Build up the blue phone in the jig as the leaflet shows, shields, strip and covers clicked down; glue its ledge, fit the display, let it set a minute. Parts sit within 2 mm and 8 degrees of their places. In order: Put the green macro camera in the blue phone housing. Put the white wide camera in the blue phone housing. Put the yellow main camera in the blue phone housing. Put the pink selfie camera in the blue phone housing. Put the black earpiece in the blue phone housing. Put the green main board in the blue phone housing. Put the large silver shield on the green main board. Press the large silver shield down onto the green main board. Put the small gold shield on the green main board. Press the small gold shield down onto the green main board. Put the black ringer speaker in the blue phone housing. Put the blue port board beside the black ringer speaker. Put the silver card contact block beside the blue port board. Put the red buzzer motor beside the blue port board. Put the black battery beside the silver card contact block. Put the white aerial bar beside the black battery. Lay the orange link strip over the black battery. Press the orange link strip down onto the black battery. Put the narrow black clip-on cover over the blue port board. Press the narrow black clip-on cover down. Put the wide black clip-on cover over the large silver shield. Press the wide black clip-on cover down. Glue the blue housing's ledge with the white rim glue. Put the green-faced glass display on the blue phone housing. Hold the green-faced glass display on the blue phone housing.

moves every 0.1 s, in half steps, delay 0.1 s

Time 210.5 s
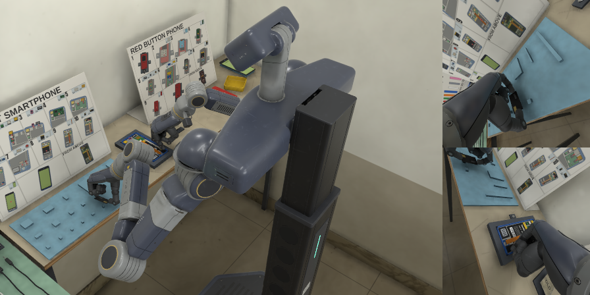C540 R460763562500600500400500496000t521544580i517549625m506544574r490540566l478539560e549750588 L419766499484594469586499450026t517481607i516425608m506456564r490457557l478459552e447746428

R511474519 L513486547503534495500
R522474539i500499500e521486517 L514492550505536495500
R536476563e539488516 L514496552505536495500
R545480582e550492512 L514498552505536493500
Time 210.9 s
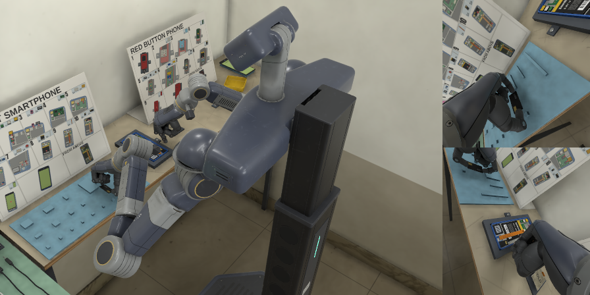C540 R462758568500600500400500496000t521544580i517548625m506544574r490540566l478539560e550748591 L421764510480595477571498429026t517481607i516425608m506456564r490457557l478459552e444744430

R548482590e554494510 L512500553505538493500
R549482592 L512498553505538495500
R548482590 L512498553505536495500
R546484586 L512498553505536493500
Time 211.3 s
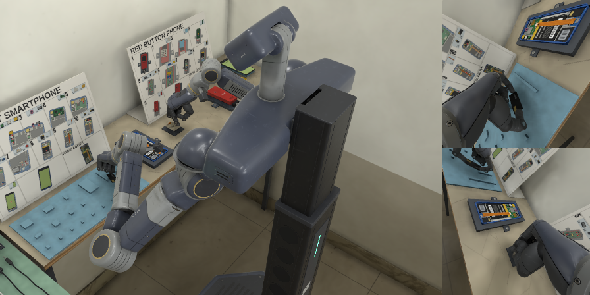C540 R473755588500600500400500496000t521544580i517548625m506544574r490540566l478539560e562746593 L423764522479597485548497412026t517481607i516425608m506456564r490457557l478459552e441742433

R537488569 L512500551505536493500
R528490548 L512498551505536495500e480484517
R516494524 L512498551505536493500e477480524
L512498551503536493500
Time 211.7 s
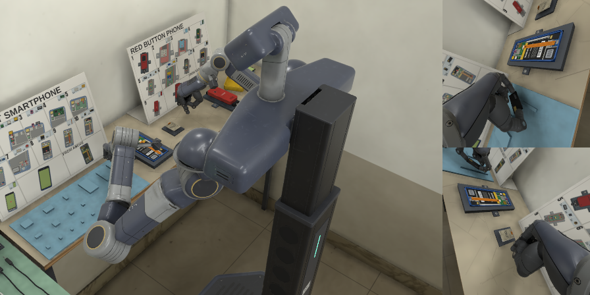C540 R480752601500600500400500496000t521544580i517548625m506544574r490540566l478539560e568744594 L426764534480598494522498403026t517481607i516425608m506456564r490457557l478459552e437739437

L510498553501536494500
L510498553499536494500
L512498553499536492500
L512498553501536492500
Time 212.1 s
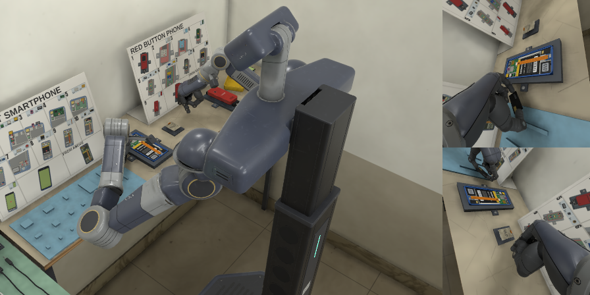C540 R480752601500600500400500496000t521544580i517548625m506544574r490540566l478539560e568744594 L428764546484599498495497400026t517481607i516425608m506456564r490457557l478459552e432734446

L512498553501536492500
L510498553499538494500
L510498553499538494500
L510498553499536494500
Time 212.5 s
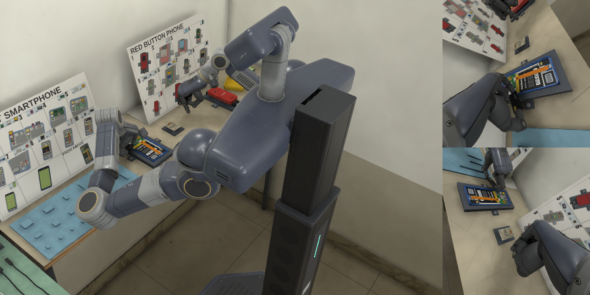C540 R480752601500600500400500496000t521544580i517548625m506544574r490540566l478539560e568744594 L430764558490599500467497406026t517481607i516425608m506456564r490457557l478459552e429730458

L512500551499536494500
L512498551499536494500
L510498549499532494500e507472574
L509498543499528494500e510472565
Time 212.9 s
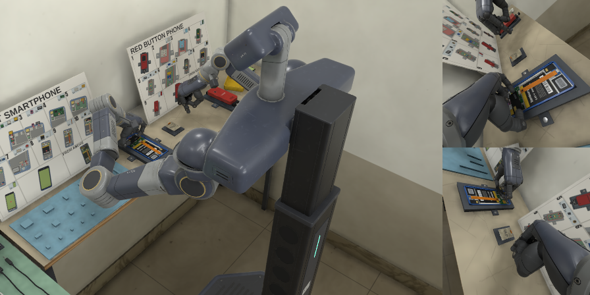C540 R480752601500600500400500496000t521544580i517548625m506544574r490540566l478539560e568744594 L433764570496600501443498418026t517481607i516425608m506456564r490457557l478459552e429726473

L506504523501518496500t499496499i501505498
L503510506
L499512496
L501510496
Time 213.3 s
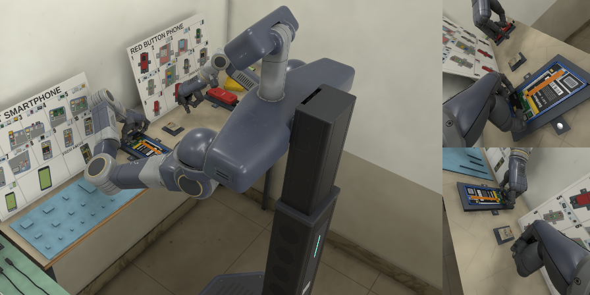C540 R480752602500600500400500496000t521544580i517548625m506544574r490540566l478539560e568744594 L434765575498600502434500425026t516481607i516425608m506456564r490457557l478459552e430723482

R500498498
hold
hold
hold
hold
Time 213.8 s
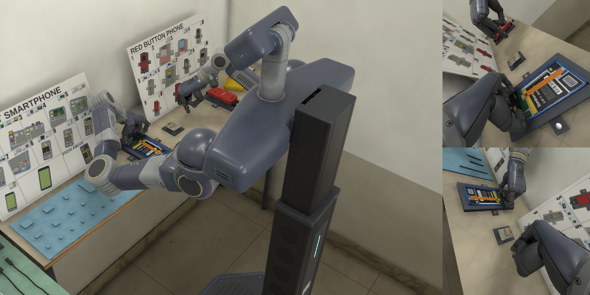C540 R480752601500600500400500496000t521544580i517548625m506544574r490540566l478539560e568744594 L434766575498600502434500425026t516481607i516425608m506456564r490457557l478459552e430724482

hold
L499498496
hold
R499498496
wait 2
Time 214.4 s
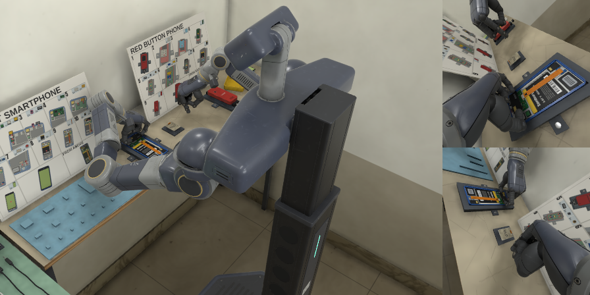C540 R480752601500600500400500496000t521544580i517548625m506544574r490540566l478539560e568744594 L434766574498600502434500425026t516481607i516425608m506456564r490457557l478459552e430724481

R502500498 L502502498500498500500
L502506498500496500500
hold
Lt500497500i501504499
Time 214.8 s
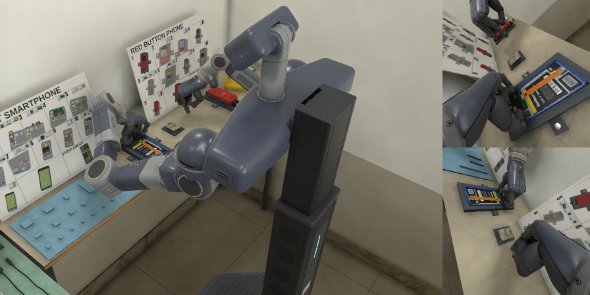C540 R480752601500600500400500496000t521544580i517548625m506544574r490540566l478539560e568744594 L434767574498600502435500424026t516481607i516425608m506456564r490457557l478459552e430724481

Lt500499500i500501500
Lt500501500i500499500
Lt500502500i500498500
Li500498500
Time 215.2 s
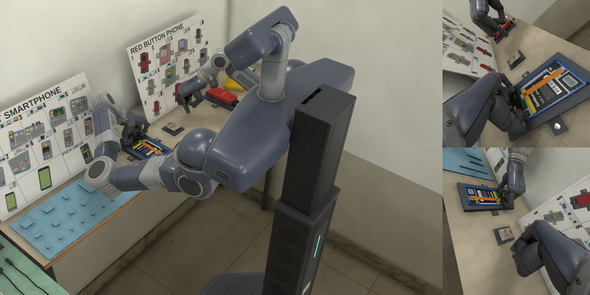C540 R480752601500600500400500496000t521544580i517548625m506544574r490540566l478539560e568744594 L434767574498600502436500423026t516481607i517425608m506456564r490457557l478459552e431724481

Lm500501503r500501502l500500502
Lt500502500i499498500m500500506r500502504
L502490498m500501507r500501503l500502505
R497498496 L499480494500498500500t500500499i499500500m500500506r500503504l501501504
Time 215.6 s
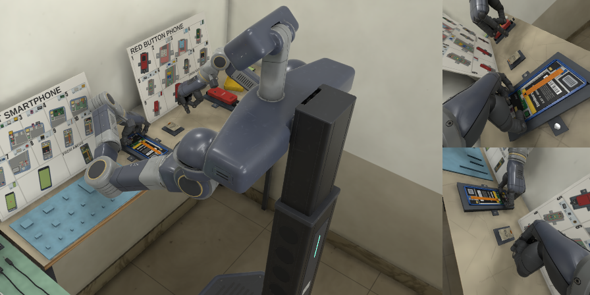C540 R480752601500600500400500496000t521544580i517548625m506544574r490540566l478539560e568744594 L434767574498600502436500423029t516483607i516423608m506457567r490458559l478459554e431724481

R482500489 L497482480500486500500t500499500i500501500m500500504r500502504l500500503
R464504479 L495490466500472500500l501500502
R440508467e460488514 L492494461500466500500r500500502l500500502
R423510461 L492494459500466500500m500500501
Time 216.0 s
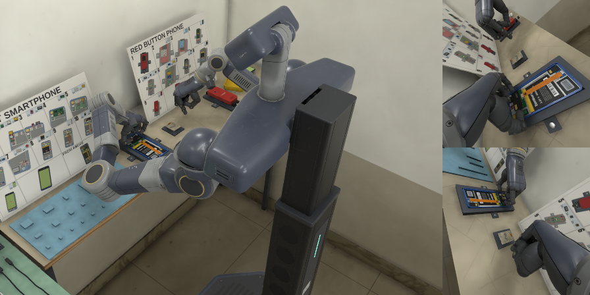C540 R474753599500600500400500496000t521544580i517548625m506544574r490540566l478539560e563743596 L433764570498600501447500415028t516483607i516423608m506457573r490461564l479460558e429726472

R419512458 L494494458500466498500r500499501e493508444
R416512456 L494492458500466498500r500499501
R416512456 L492492459500466500500r500499501
R416512456 L494492458500466500500
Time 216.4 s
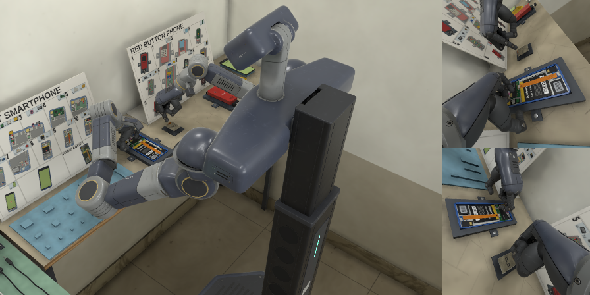C540 R458756591501600500400501496000t521544580i517548625m506544574r490540566l478539560e552741597 L431763562498600501468500405028t516483607i516423608m506457574r490460565l478460559e428727463

R419510458 L494492458500464500500
R423508459e434480494 L494494458500464498500
R438508467e448482494 L492494459500466498500
R458504478 L492492459500466500500
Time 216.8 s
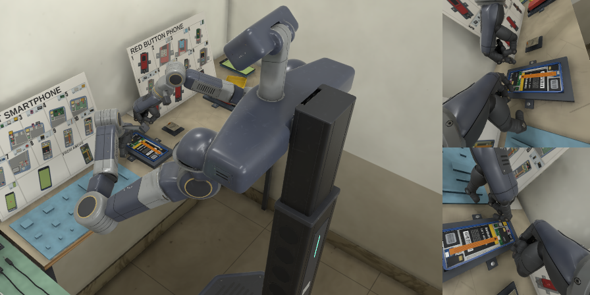C540 R440758582501600500400501496000t521544580i517548625m506544574r490540566l478539560e536737596 L429761554499600501494501400028t516483607i516423608m506457574r490460566l478460559e429731453

R480502489 L494492460498466500500
L496492460498466500500e506504471
L494492460500466500500e508504470
L494492460500464498500e510508472
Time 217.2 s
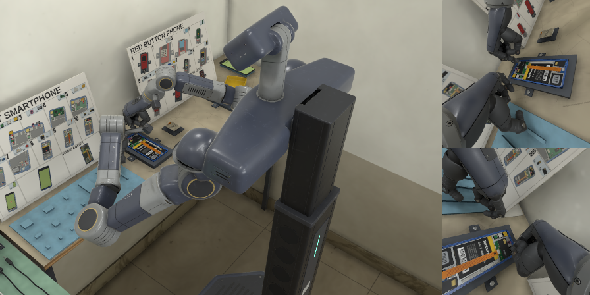C540 R434759579500600500400500496000t521544580i517548625m506544574r490540566l478539560e531735595 L427760545499600500520500402028t516483607i516423608m506457574r490460566l478460559e431733445

R502498500 L494494458500464498500
L492494459500466500500
L492494461498466500500
L494494460498466500500
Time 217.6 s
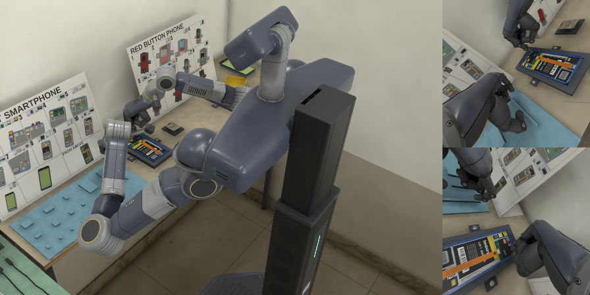C540 R434759579500600500400500496000t521544580i517548625m506544574r490540566l478539560e531735595 L425759535500600500548501412028t516483607i516423608m506457574r490460566l478460559e435736438

L494492462500468500500
L495492466500472498500
L499496480500482498500
Le496494499
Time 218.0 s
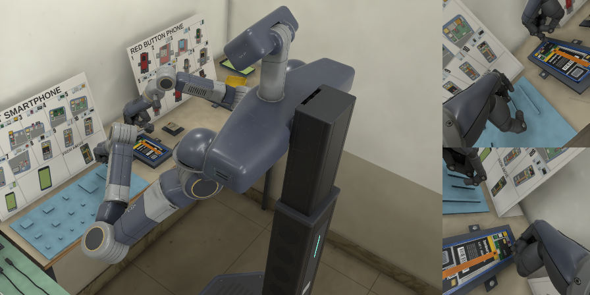C540 R434759579500600500400500496000t521544580i517548625m506544574r490540566l478539560e531735595 L424757527501600500567500425028t516483607i516423608m506457574r490460566l478460559e437738436

hold
hold
hold
hold
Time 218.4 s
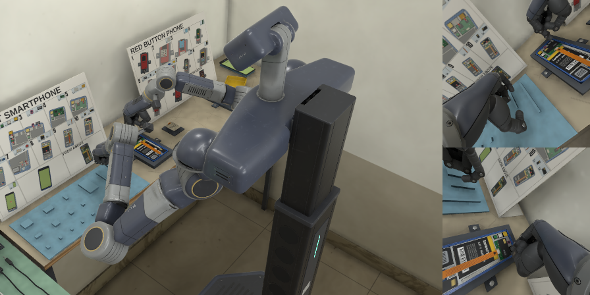C540 R434759579500600500400500496000t521544580i517548625m506544574r490540566l478539560e531735595 L424757527501600500568500426028t516483607i516423608m506457574r490460566l478460559e436737435

hold
R504498501 L502500502
hold
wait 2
R502508488
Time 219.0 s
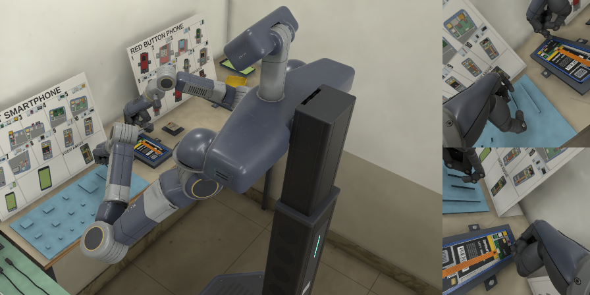C540 R434759579500600500400500496000t521544580i517548625m506544574r490540566l478539560e532735595 L424758527501600500567500426028t516483607i516423608m506457574r490460566l478460559e436737436

R501516480
R501518484
R503514491
R502508498
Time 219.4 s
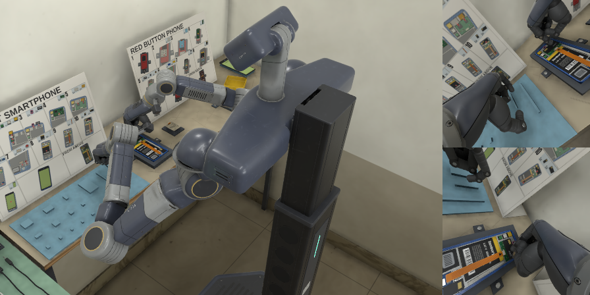C540 R434762576500600500400500496000t521544580i517548625m506544574r490540566l478539560e532737594 L424758527501600500567500426028t516483607i516423608m506457574r490460566l478460559e436737436

R502504500
hold
R504502499i500499500
R502508500
R502512500
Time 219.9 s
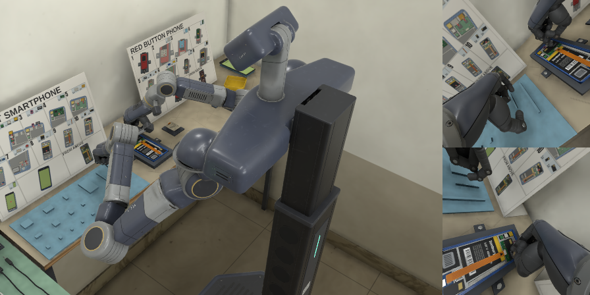C540 R434763576500600500400500496000t521544580i517548625m506544574r490540566l478539560e532738594 L424757527501600500567500426028t516483607i516423608m506457574r490460566l478460559e436737436

R504518499
R504522499
R506522499i500502501
R506518499
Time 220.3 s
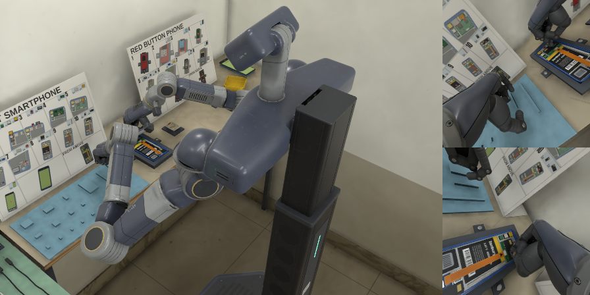C540 R434764576499600500400499496000t521544580i518546624m506544574r490540566l478539560e532739593 L424757527501600500567500426028t516483607i516423608m506457574r490460566l478460559e436737436

R506512499
R506504499i499503501
R506502497 L502498500
hold
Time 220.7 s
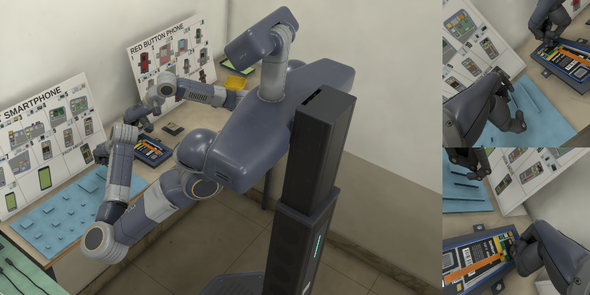C540 R434764576500600500400500496000t521544580i517547624m506544574r490540566l478539560e532738594 L424758527501600500567500426028t516483607i516423608m506457574r490460566l478460559e436737436

hold
hold
R509490495 L485496494493500495500
R521478489 L466490487486500488500
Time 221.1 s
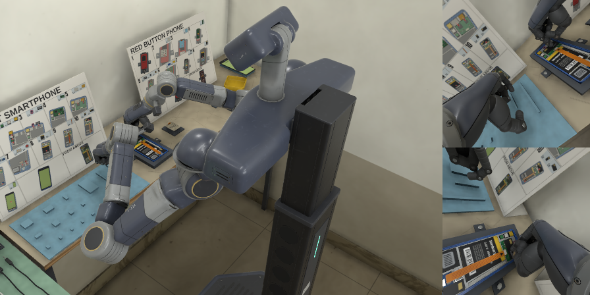C540 R435763576500600500400500496000t521544580i517549625m506544574r490540566l478539560e532738594 L424757527501600499567499426028t516483607i516423608m506457574r490460566l478460559e436737436

R541476477 L451486483481500485500
R562482466i500499500e535514503 L447486484479500483500
R569486459e539516502 L453486485481500485500
R567486461 L464488487486500488500
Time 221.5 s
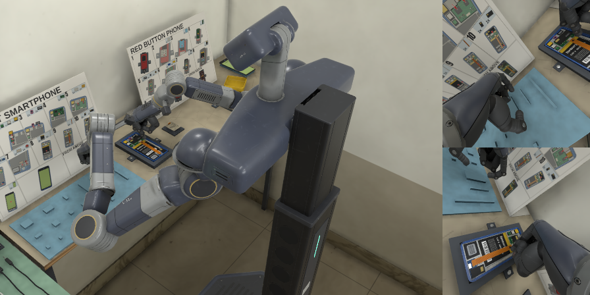C540 R444759571500600500400500496000t521544580i517548625m506544574r490540566l478539560e537740594 L413755523513598485566480428028t516483607i516423608m506457574r490460566l478460559e431730439

R554488469 L481492493493500493500
R537492478
R519496489
hold
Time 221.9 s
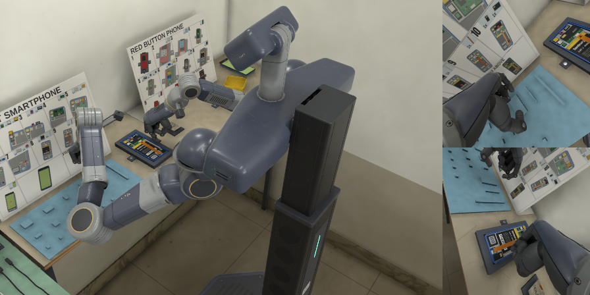C540 R454757565500600500400500496000t521544580i517548625m506544574r490540566l478539560e543743593 L409754522518597481565474429028t516483607i516423608m506457574r490460566l478460559e428726441

R502500500
hold
B500499500
B500490500
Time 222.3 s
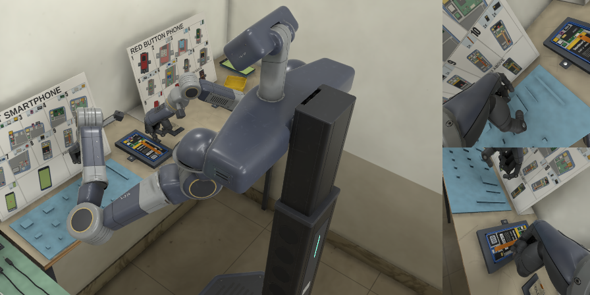C540 R454757565500600500400500496000t521544580i517548625m506544574r490540566l478539560e543744593 L409754522518597481565474429028t516483607i516423608m506457574r490460566l478460559e428726441

B500476500
B500463500
B499460500
B499468500
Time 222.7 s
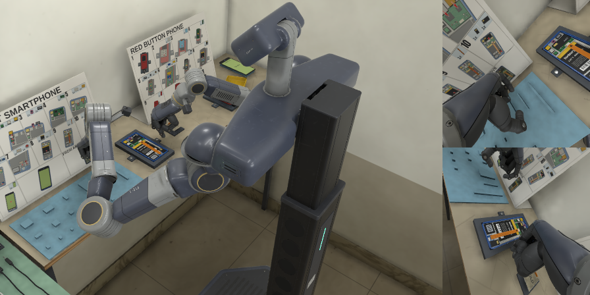C540 R461757573500600500400500496000t521544580i517548625m506544574r490540566l478539560e549744600 L416754531518597481565474429028t516483607i516423608m506457574r490460566l478460559e434726448

B500485500
hold
hold
R497498492500500500500
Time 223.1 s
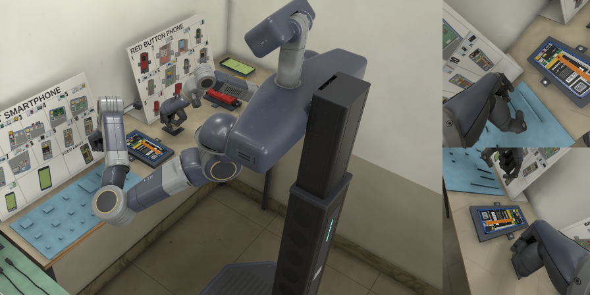C540 R465757578500600500400500496000t521544580i517548625m506544574r490540566l478539560e554743607 L420754536517597481565474429028t516483607i516423608m506457574r490460566l478460559e439726454

hold
hold
hold
R502500498
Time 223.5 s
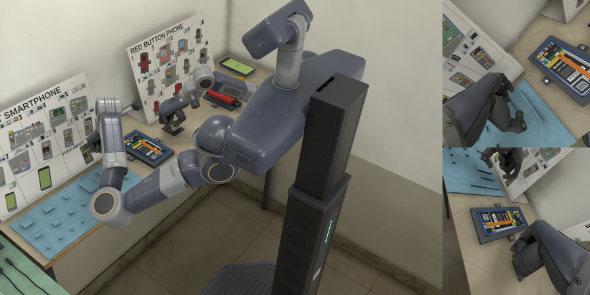C540 R465757578500600499400500496000t521544580i517548625m506544574r490540566l478539560e554744607 L420754536517597481565474429028t516483607i516423608m506457574r490460566l478460559e439726454

hold
hold
hold
Rt500500506i499507502m500500503r500500501
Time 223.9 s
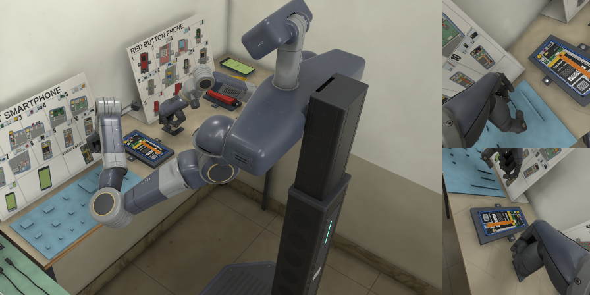C540 R465757578500600500400500496000t521544580i517548625m506544574r490540566l478539560e554744607 L420754535518597481565474429028t516483607i516423608m506457574r490460566l478460559e439726454

Rt498493527i499525504m499501518r500499512l500499504
Rt496470542i500542503m498520540r499508536l500499523
Rt495452536i504548498m498554546r498541553l497521545
Rt496450517i503529497m499554531r498559544l492555541
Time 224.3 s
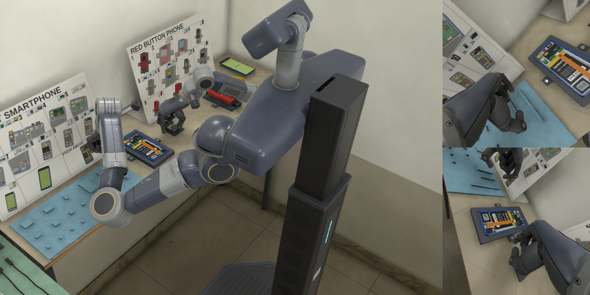C540 R465757578500600500400500496020t518530615i516580629m505551604r489541590l479536574e554744607 L420754536518597481565474429028t516483607i516423608m506457574r490460566l478460559e439726454

Rt498471503i504518496m500538511r499556520l493560521
Rt499487498m500519500r500527502l497545499
Rt500495499m500510500r500514497l501520493
Rl501508496
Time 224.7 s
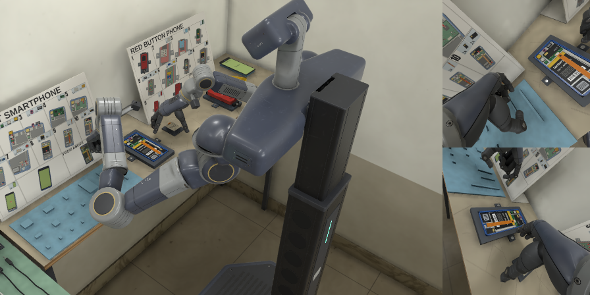C540 R465757578500600500400500496096t515490624i521604625m504602625r488600623l471599605e554744607 L420754536518597481565474429028t516483607i516423608m506457574r490460566l478460559e439726454

R507494505500502500500t500509501i500493501m500491500r500497499l501495503
R521484519500504500500t500512501i500488501m500488500r500488500
R538478537500508500500t500514501i500487501m500488500r500488500
R557484556500512500500t499511500i500489500m500488500r500488500l500494503
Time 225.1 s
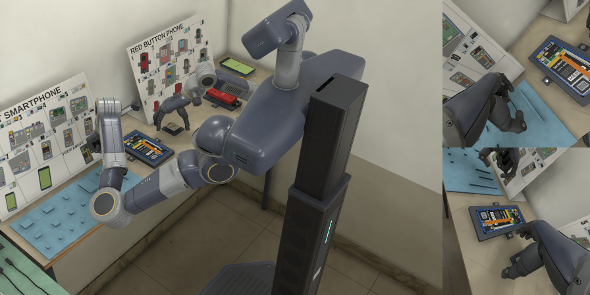C540 R469754582500600500400500500079t516500625i521594626m504595625r488594622l472596606e557744607 L420754536518597481565474429028t516483607i516423608m506457574r490460566l478460559e439726454

R569492568500514500500t499512500i500489500m500488500r500488500l500493503
R574498574500516500500t500513500i500490500m500488500r500488500l500492502e576514492
R574500575500516500500t500512500i500489500m500488500r500488500l500487501
R574500575500514500500t500505500i500493500m500493500r500494500l500491500
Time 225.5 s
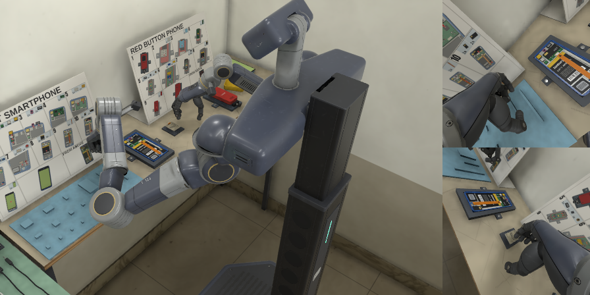C540 R482754596499600499400499510055t515513625i521583626m504582625r488582622l472588609e569747606 L420754536518597481565474429028t516483607i516423608m506457574r490460566l478460559e439726454

R574500574500514498500t500502500i500498500m500499500r500495500l500492500
R574498574502516498500t500499500i500498500m500498500r500498500l500499500
R574498574502516498500t500503500i500496500m500497500r500497500l500496500e554502484
R574498574500514500500t500504500m500496500
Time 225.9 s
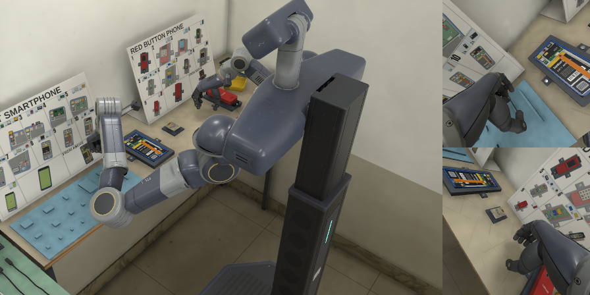C540 R498754612500600500402500521046t515516625i521577626m504577625r488576622l472579609e583750601 L420754536518597481565474429028t516483607i516423608m506457574r490460566l478460559e439726454

R574500575500514500500t500504499m500499499
R574500574500516498500t500501500m500499500
R574500574500516498500t500501500
R574498574502516500500e535492491
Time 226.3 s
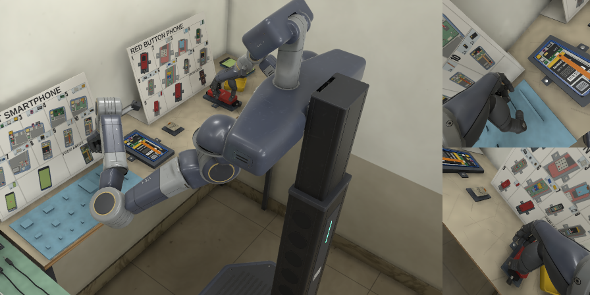C540 R514754629500600499405500532039t515520624i521574626m504574625r488574622l472576609e593750597 L420754536518597481565474429028t516483607i516423608m506457574r490460566l478460559e439726454

R574498574502516500500e534488495
R574498574500516500500e528486498
R574500574500514500500
R574500574502514500500
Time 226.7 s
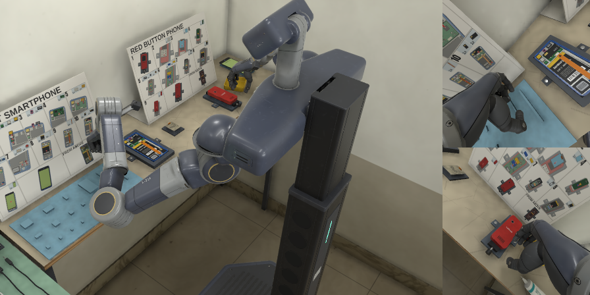C540 R530754645499600499410500543038t515520624i521574626m504573625r488574622l472576609e600748595 L420754536517597481565474429028t516483607i516423608m506457574r490460566l478460559e439726454

R572502574502516500500
R570508572500516498500
R564516561500514498500e515486506
R547524543502512500500e512496496
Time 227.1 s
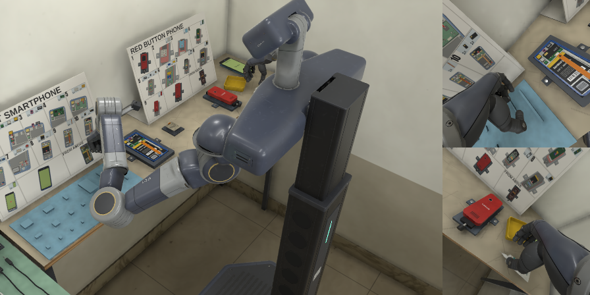C540 R546755661500600499415500553038t515520624i521574626m504573625r488574622l472576609e603746596 L420754536517597481565474429028t516483607i516423608m506457574r490460566l478460559e439726454

R528524526502508500500
R512514510
hold
hold
